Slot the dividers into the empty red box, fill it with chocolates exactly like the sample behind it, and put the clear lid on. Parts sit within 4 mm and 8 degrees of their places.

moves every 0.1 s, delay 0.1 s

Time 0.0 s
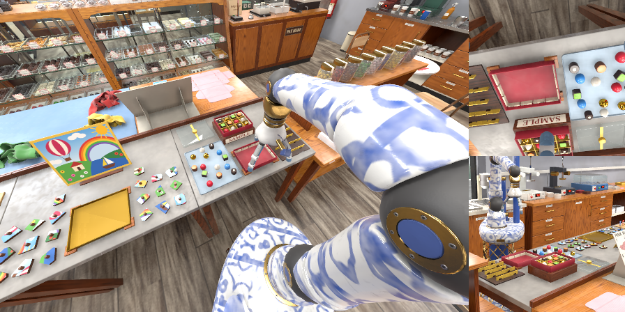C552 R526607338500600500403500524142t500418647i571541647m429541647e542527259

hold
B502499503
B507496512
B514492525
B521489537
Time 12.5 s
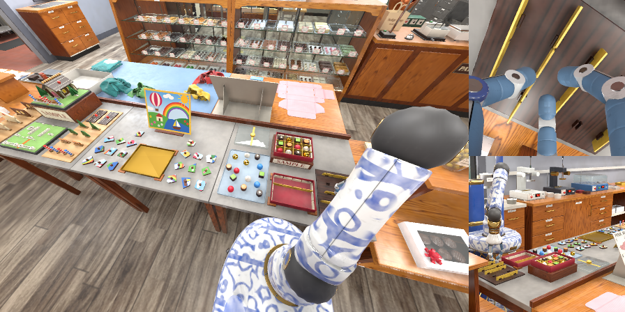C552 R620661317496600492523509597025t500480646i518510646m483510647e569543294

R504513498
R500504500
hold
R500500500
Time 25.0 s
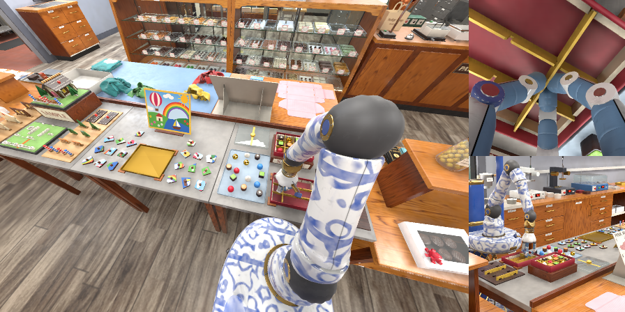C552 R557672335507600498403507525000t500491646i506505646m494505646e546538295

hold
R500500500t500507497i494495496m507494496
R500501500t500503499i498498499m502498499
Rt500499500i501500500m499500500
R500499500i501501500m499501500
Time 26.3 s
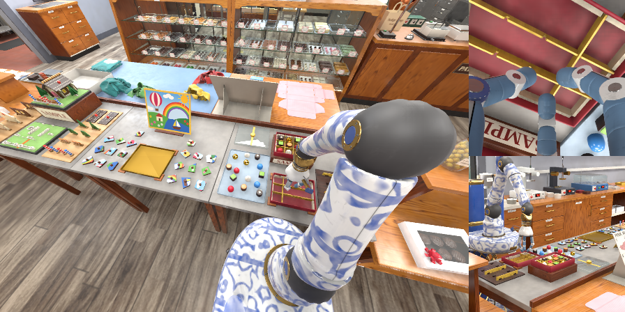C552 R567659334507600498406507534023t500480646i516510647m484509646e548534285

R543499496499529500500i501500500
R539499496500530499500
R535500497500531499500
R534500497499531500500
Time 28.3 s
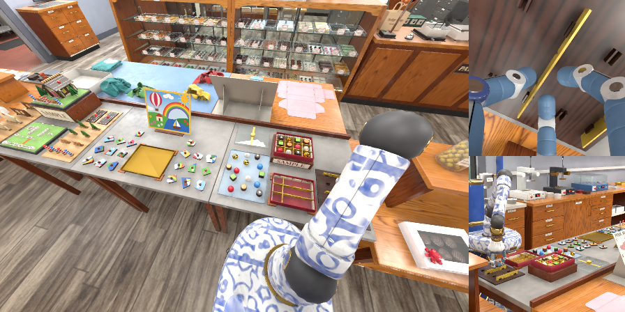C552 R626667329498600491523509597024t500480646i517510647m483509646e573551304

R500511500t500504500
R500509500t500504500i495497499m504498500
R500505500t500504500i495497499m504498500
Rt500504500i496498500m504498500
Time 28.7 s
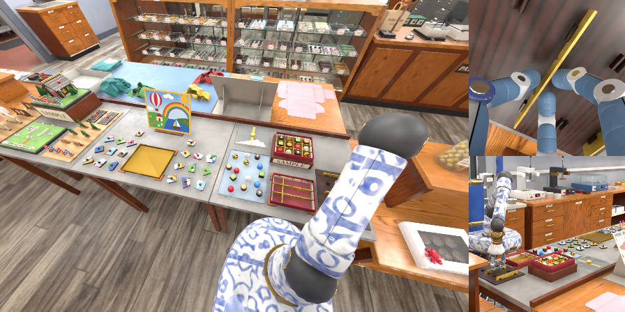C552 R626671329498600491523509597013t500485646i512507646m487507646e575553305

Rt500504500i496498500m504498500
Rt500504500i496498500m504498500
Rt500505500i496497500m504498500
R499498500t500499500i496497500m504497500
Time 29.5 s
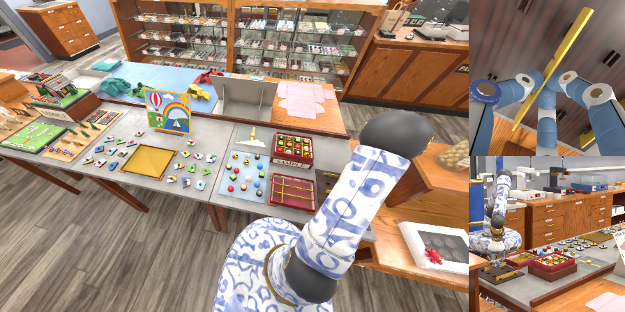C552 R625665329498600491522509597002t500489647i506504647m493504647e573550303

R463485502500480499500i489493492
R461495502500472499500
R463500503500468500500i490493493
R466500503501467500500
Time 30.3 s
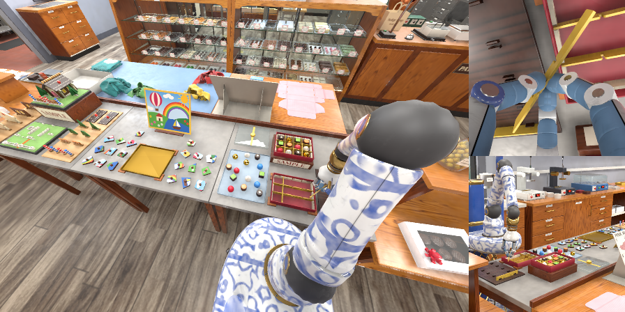C552 R595660331507600495442508581000t500490647i506504646m494504646e557537291

R468500502501468500500
R467500502500469499500
R464500502500471499500
R464501502501474500500
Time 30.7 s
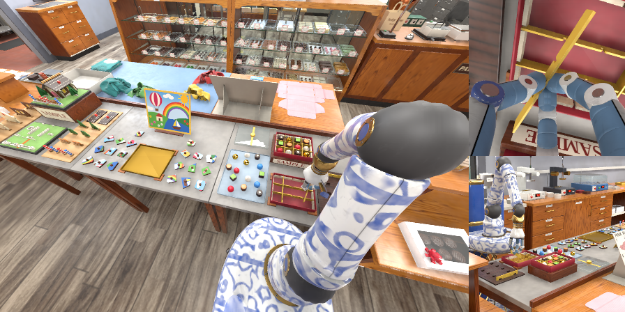C552 R581660332510600500411509544000t500490647i506504646m494504646e553534285

R470505502501483500500
R478507502500492500500
R488505501
hold
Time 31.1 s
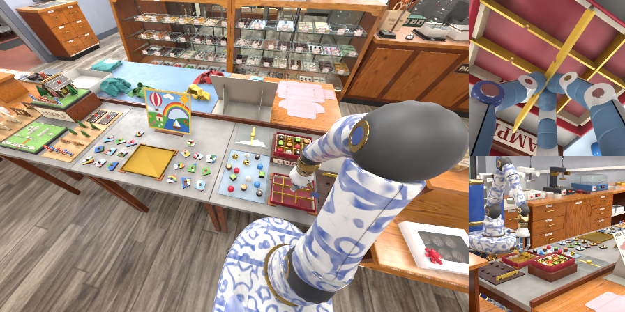C552 R569662333510599503403509523000t500491647i506504646m494504646e549533284

hold
hold
R501501501499500505500
R502504501498501508500
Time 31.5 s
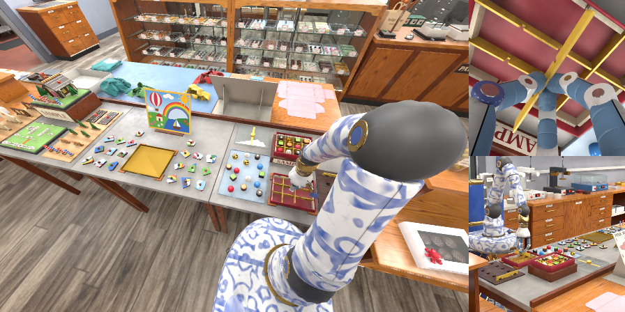C552 R568662333509600503403508524000t500491647i506504646m494504646e549533284

R502506501498501505500
R500506500499500502500
R499504498
R499503497
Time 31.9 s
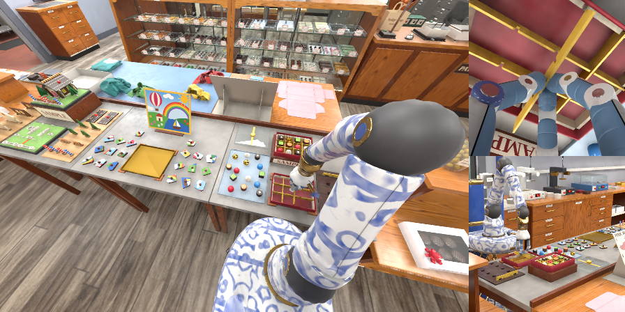C552 R569664333502600501403502524000t500491647i506504646m494504646e553535287

R500503499498500500500
R500504501496500501500e498505511
R500506502496500501500
R501507502
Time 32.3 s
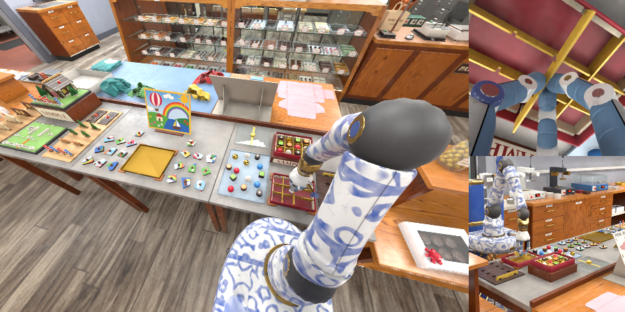C552 R568666332501600497403502524000t500491647i506504646m494504646e553536289

R501508501499500500500
R500508500
R500508500
R500507500
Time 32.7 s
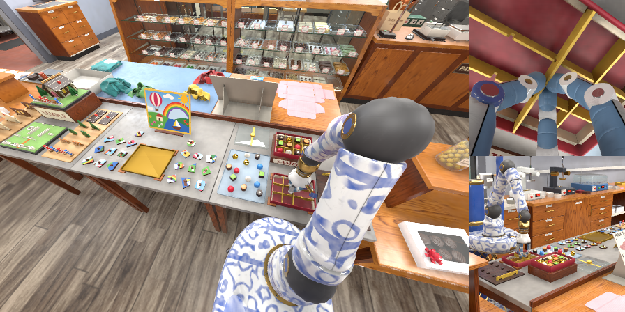C552 R569670333501600495403502524000t500491647i506504646m494504646e553538294

R500504500
hold
hold
hold
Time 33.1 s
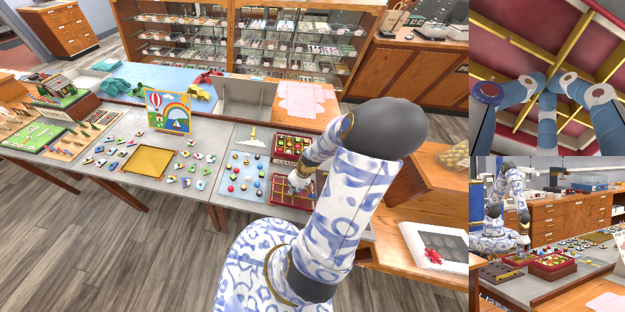C552 R569672333501600495403502524000t500491647i506504646m494504646e554539295

R500501500t500507496i493495495m508495495
Rt500502499i497498499m503498499
Rt500499500i501500500m499500500
R500499500t500499500i501500500m499500500
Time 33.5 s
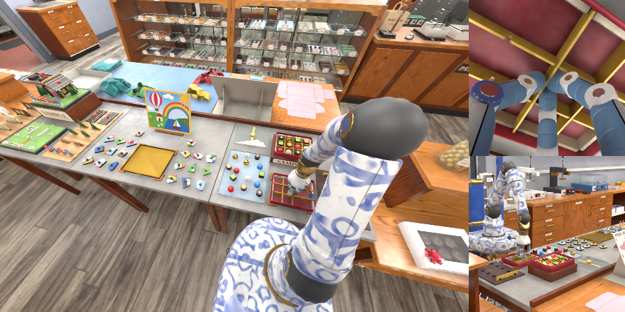C552 R569672333501600495403502524002t500490647i506505647m493505647e554539295

R500497500t500498500i501501500m498501500
R501493500t500498500i502501500m498501500
R502485500t500495499i507503499m495502499
R505478502500501500500t500492500i510505500m492504500
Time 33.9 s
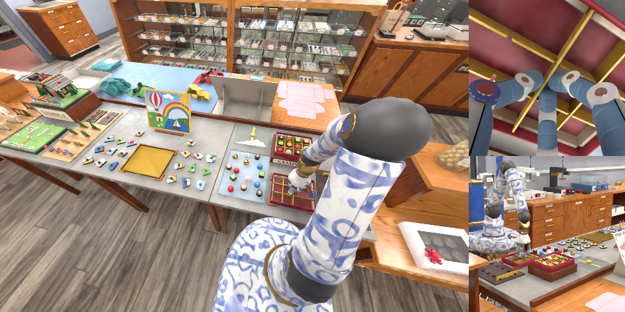C552 R569670333501600495403502524007t500487647i508506647m491506646e554538294

R516474505500504500500t500494500i508504500m492504500
R527475509499508500500
R536484512499517499500
R540493514499525499500
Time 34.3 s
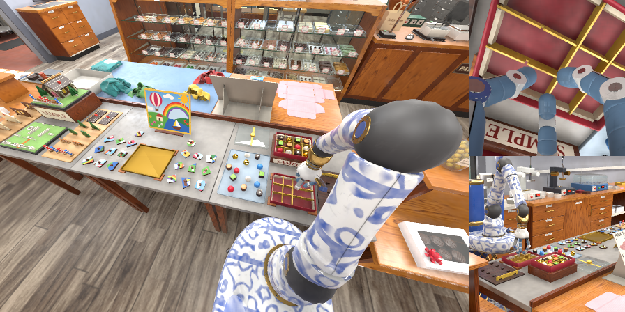C552 R577659336501600495406502533023t500480647i517510647m484510646e554535288

R539498513499529498500
R536500511499531498500
R533500511500531498500
R531500511500530498500
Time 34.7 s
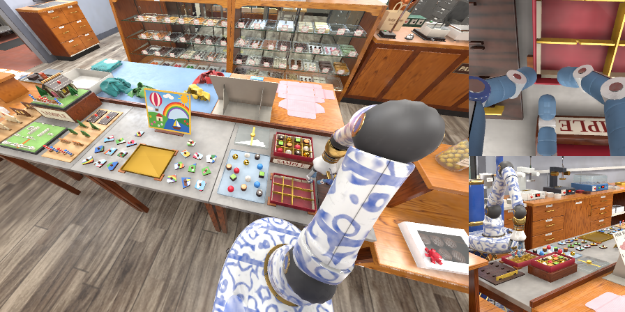C552 R594658341500600493430505571024t500480647i517510647m483510646e559540295

R530500510499530498500
R531500510499530498500
R532500510499530498500
R533500511499530498500
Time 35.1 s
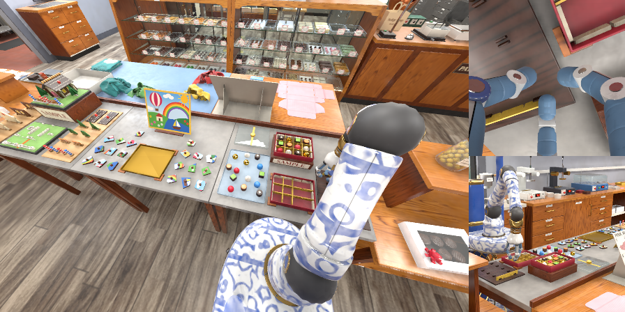C552 R608658346499600491470508595024t500480647i517510647m483510646e564545302

R536501512500530498500
R538502513500529498500
R537506512500523498500
R533512510500515498500
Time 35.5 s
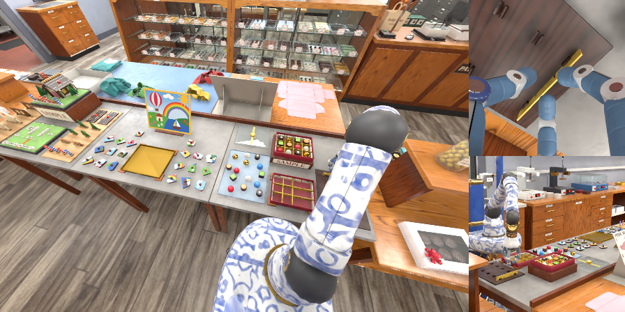C552 R624659351497600491514509599024t500480647i517510647m483510646e571555309

R522518507500507499500
R511519504e507516509
R504512501
hold
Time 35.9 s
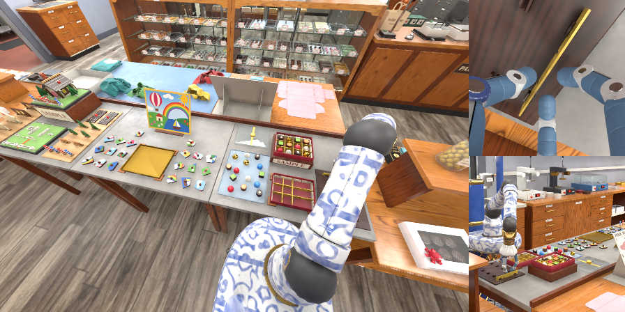C552 R632666354497600491524510597024t500480647i517510647m483510646e577565315

hold
hold
R499505501t500503500i498498500m502499500
R499510501t500506500i496497500m504498500
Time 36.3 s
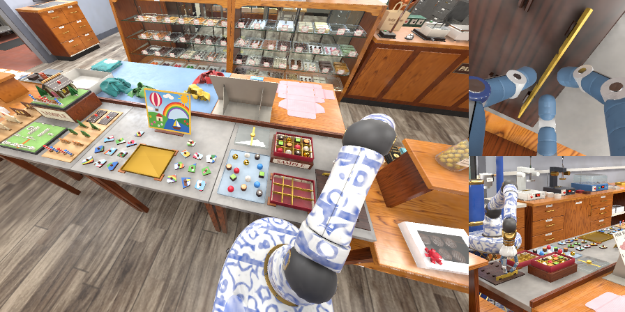C552 R632667354497600491523509597024t500480647i517510647m483510646e577565315

R500511500i496497500
R500509499t500506500i495497500m504498500
R500505500t500505500i495497500m504497500
Rt500505500i495497500
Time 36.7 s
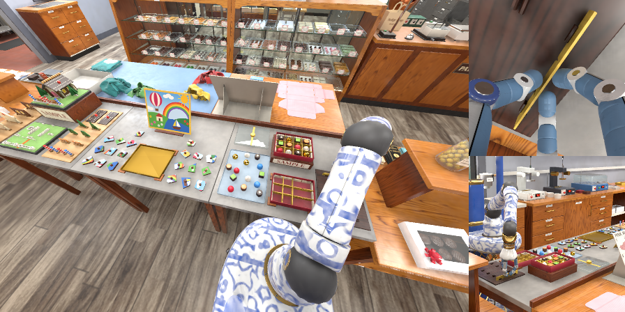C552 R632671354497600491523510597012t500487647i512507647m487508646e578567316

Rt500506500i495497500m504497500
Rt500500499i499500499m504498500
Rm504497500
R500498500m505497500
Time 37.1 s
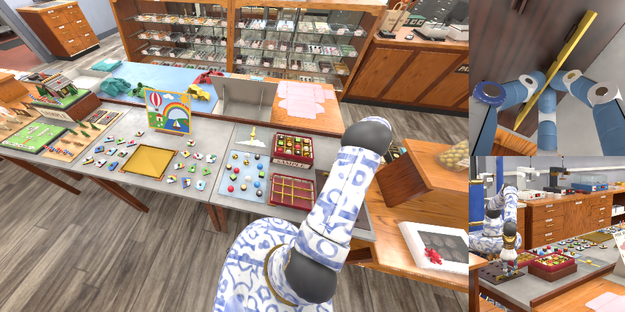C552 R632671354497600491523509597006t500490647i509506647m491506647e578567316

R500489500t500503499i498498499m502498499
R498479499500499500500t500507498i494496497m505497496
R486474493500495500500t500510496i490494495m508494493
R474476488500489500500t500510495i489493494m510493493
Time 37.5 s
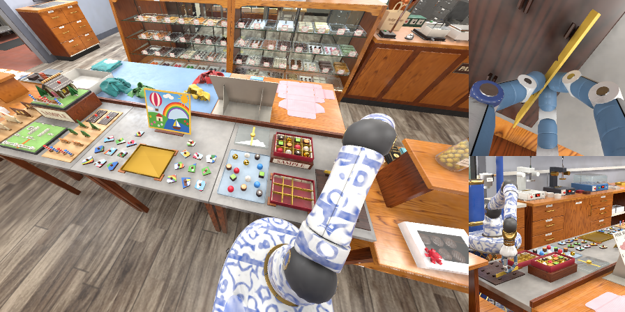C552 R631665353498600491521509597002t500490647i507505646m493505646e577565315

R467485485500480499500i491493494
R464495484500472499500
R465499485500468500500
R469499486500467500500
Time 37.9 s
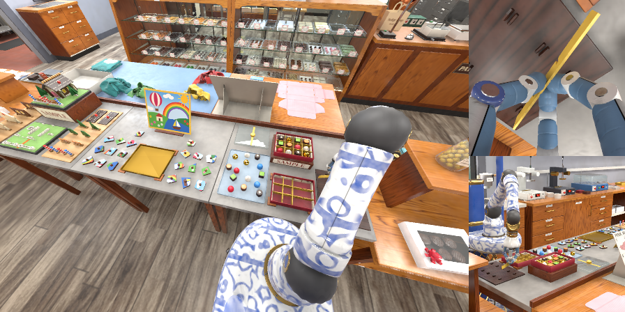C552 R617660347502600492488508599000t500491646i506505645m494505646e568551307

R471500487500467499500
R472500487501468499500
R472500487501468499500
R472500487500468499500
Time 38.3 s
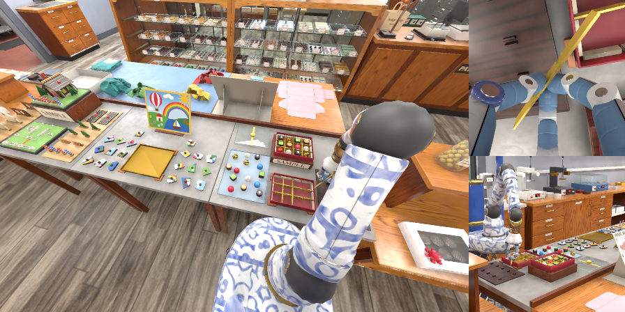C552 R604660341507600496442508581000t500491646i506505645m494505646e562543298

R471499487500468500500m508493495
R470499486500469500500
R468500484500471499500
R467502485500475499500
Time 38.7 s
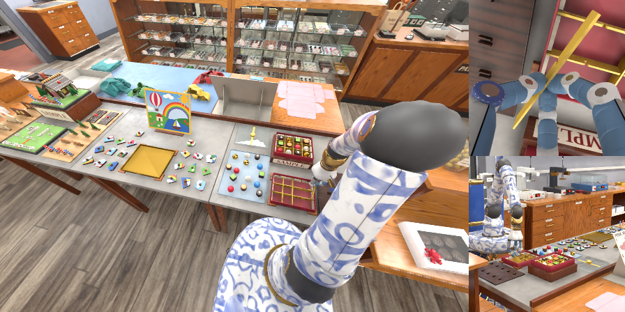C552 R591660335510600501411508544000t500491646i506505645m494505646e557537289

R472504488500483500500
R480506491500492501500
R490505495
R497502498500500500500
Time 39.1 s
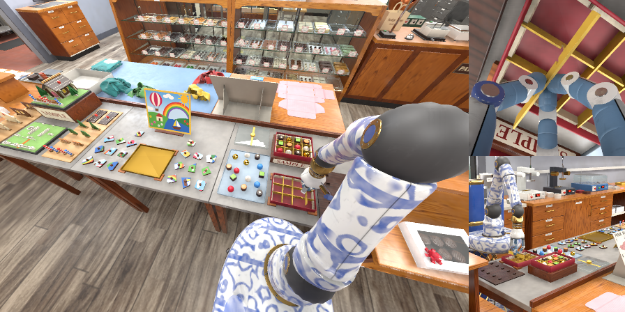C552 R580662330510599503403509523000t500491646i506505645m494505646e554534284

R500500500
hold
hold
hold
R500502500502499501500
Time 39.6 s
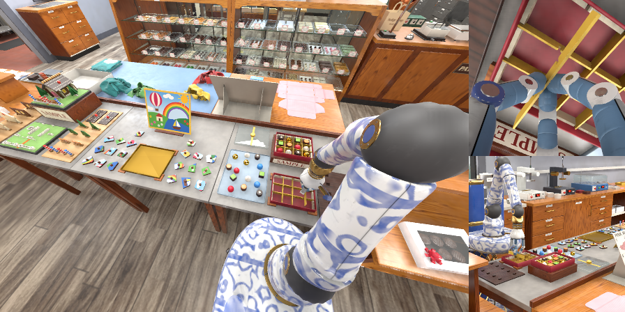C552 R580662330510599503403509524000t500491646i506505645m494505646e553534284

R501505500505498502500
R501506500
R500507499
R499505499t499510495m507494496
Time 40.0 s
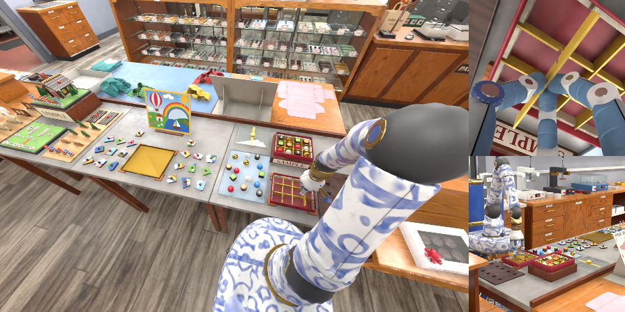C552 R580664330508599508403506522000t500491646i506505645m494505646e555534284

R499503498
R500503498498500501500
R501504500496500501500
R501506502496500501500
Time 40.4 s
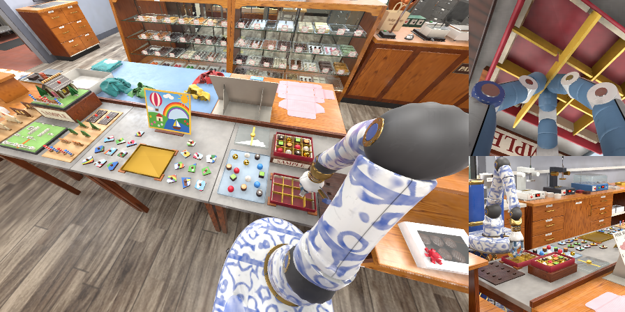C552 R580666330507600506403506522001t500491646i506505645m494505646e556534285

R500507502
R500508501499500500500
R500508500
R500508500
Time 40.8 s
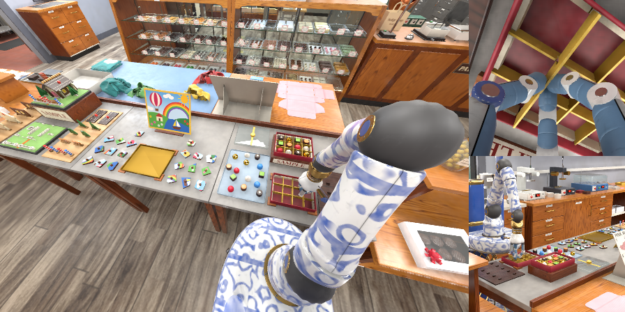C552 R580669330507600502403506522001t500491646i506505645m494505646e557537290

R500507500
R500504500
hold
hold
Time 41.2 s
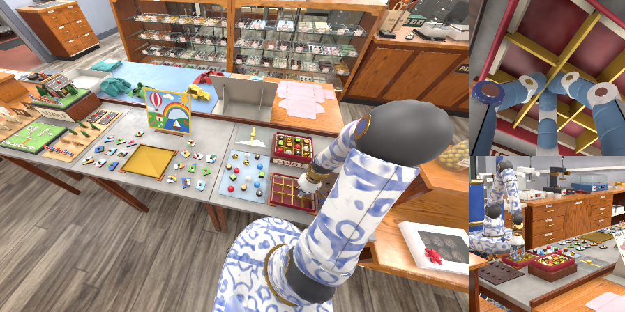C552 R580672330507600502403506522000t500491646i506505645m494505646e558538292

R500501500t499508496i494495496m505495496
Rt500503499i498498499m502498499
Rt500499500i501500500m499500500
R500499500t500499500i501501500m499501500
R500497500t500498500i502501500m498501500
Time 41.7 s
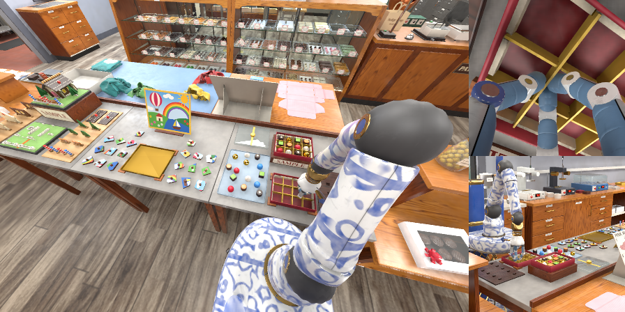C552 R580672330507600503403506522002t500490647i507506646m493505647e558538292

R500493500t500498500i502501500m498501500
R500485500t500495499i506502500m494503500e492493489
R497478503t500490499i511505500m490505500
R485477513t500485500i515507501m486507500
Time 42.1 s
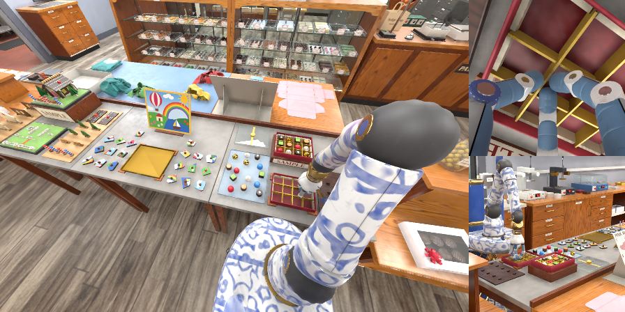C552 R580669330507600503403506522009t500487647i509507646m490507646e556536290

R475482523499499501500i512506501m488506500
R468490530499498501500
R465496532499497501500
R463499533500496502500
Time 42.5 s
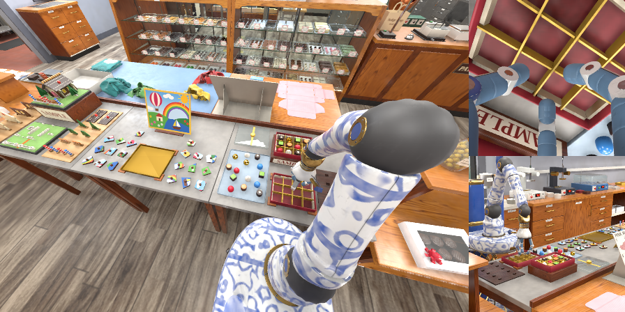C552 R570661339506600502402506520038t500472647i523514647m477514646e551535288

R464500533500496502500
R464500532500496502500
R464500533500496502500
R464500533500496502500
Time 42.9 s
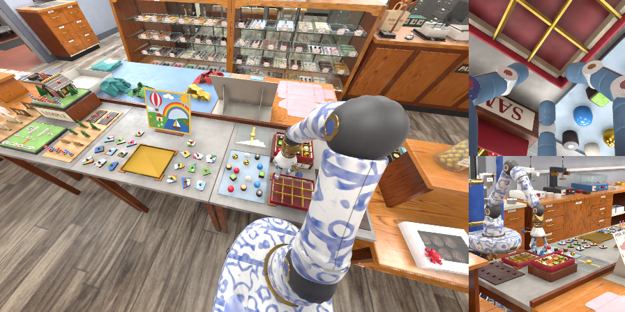C552 R554661353504600501401504515041t500472647i524514647m475514646e546539296

R465500534500497502500
R468500537500497502500
R472500539500497502500
R479502538500497502500
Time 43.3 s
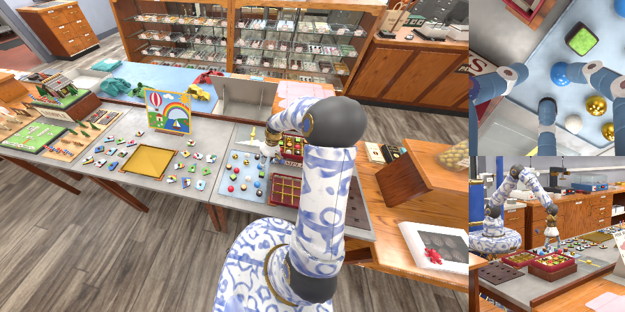C552 R538661369501600500400501509041t500472647i524514647m475514646e542545306

R487505535
R494512526
R497517515501499500500e495516514
R499512506e496508507
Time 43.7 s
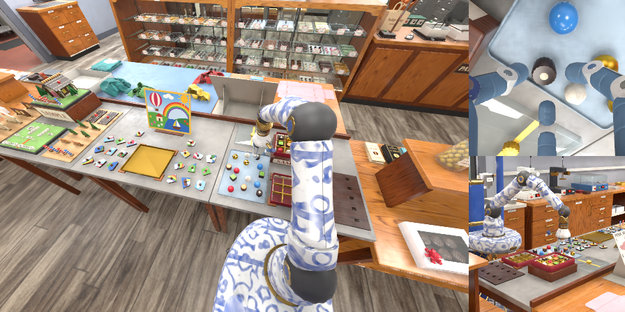C552 R531664383500600499400500507041t500472647i524514647m475514646e540555316

Re499501501
hold
hold
R501507499t500503500i497498500m502499500
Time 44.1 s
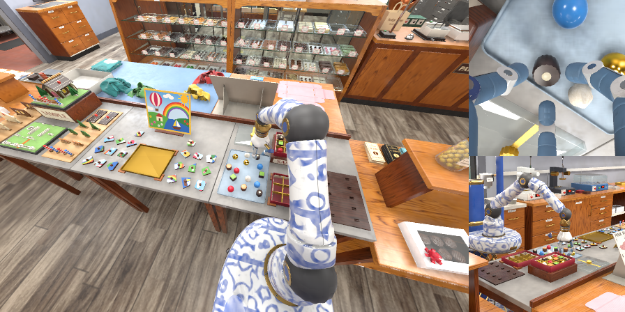C552 R531667385500600500400500506041t500472647i524514647m475514646e539557318

R501514499t500505500i495497500m504498500
R501512500t500505500
R501506500t500505500i495497500m504498500
Rt500504500m504497500
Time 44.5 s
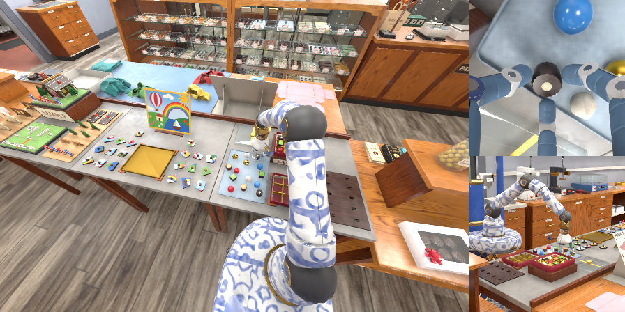C552 R531671385500600500400500506033t500476647i521512647m478513646e539559320

hold
Rt500503499i496498498m502498499
Rt500505498i493496497m505497498
hold
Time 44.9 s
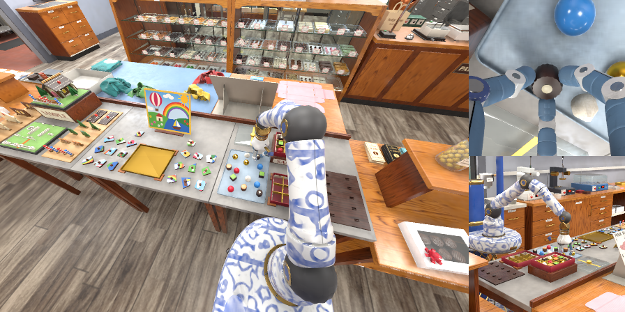C552 R531672385500600500400500506027t500479647i518511647m481511647e539559320

R500498500t500506498m506497498
R500489499
R501479497i494496497m507497497
R508474487
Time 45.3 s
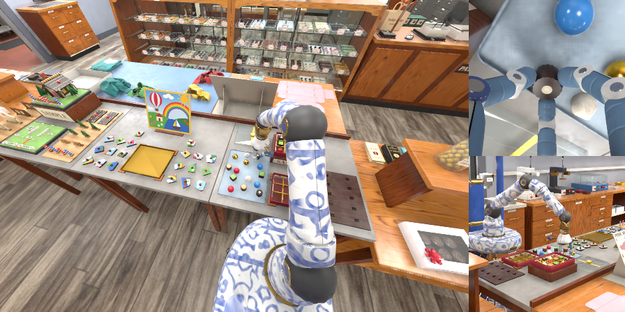C552 R531670385500600500400500506025t500480647i517510646m481511646e539558319

R516475476499499500500i493495497m507496497
R522484466499497500500
R525494461500496500500
R526498459500497500500
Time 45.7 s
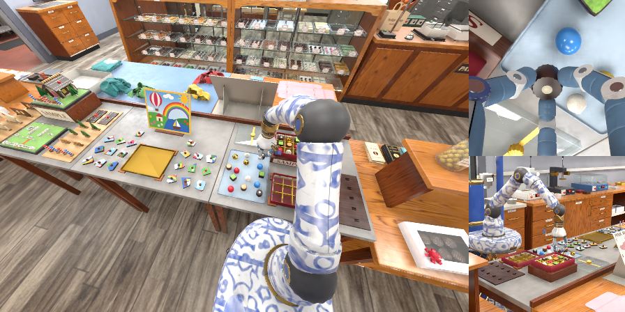C552 R538660375500600500400500504025t500480647i517510646m482511646e542548310

R526499458499497500500
R525501460499497500500
R523504463499497500500
R519510470
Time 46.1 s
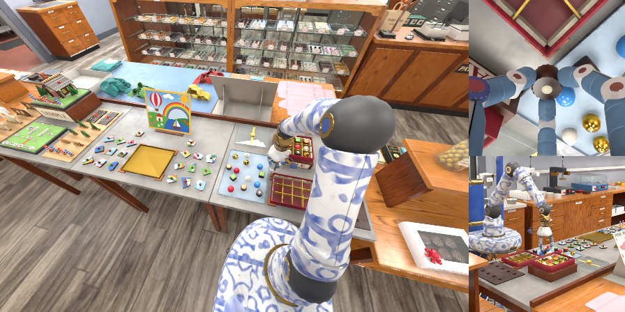C552 R549660357499600501400499499025t500480647i517510646m482511646e548540298

R514515479
R507517490
R502517497
R500511499
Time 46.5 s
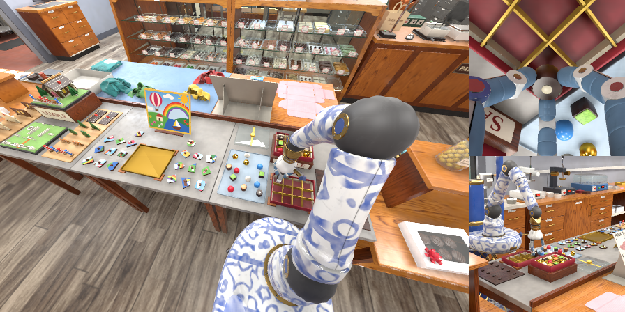C552 R555666348499600500400499497025t500480647i517510646m482511646e551539296

hold
hold
hold
R500501500t500504498i495497498m505497498
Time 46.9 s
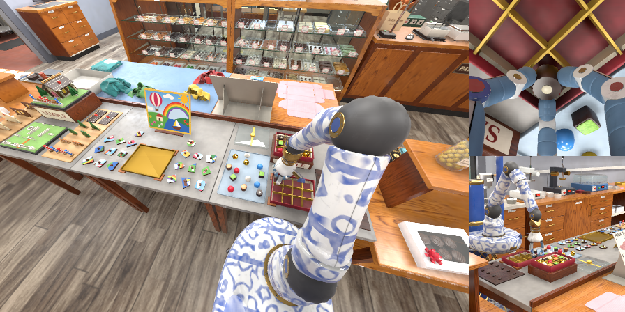C552 R555668347499600500400499498025t500480647i517510646m482511646e551540298

R500502500t500501499i498499499m502499499
Rt500499500i501500500m499500500
Rt500499500i501501500m499501500
R500497500t500498500i502501500m498501500
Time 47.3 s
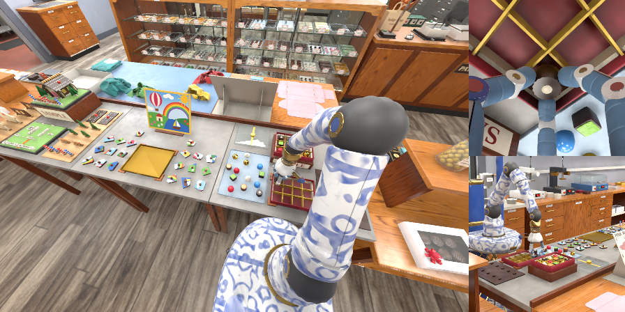C552 R555669347500600500400500498027t500479647i518511647m481511646e551541299

R499494500t500497500i502501500m498501500
R496487503t500494500i505503500m495503500
R490481507m497502500
R477483516m498501500
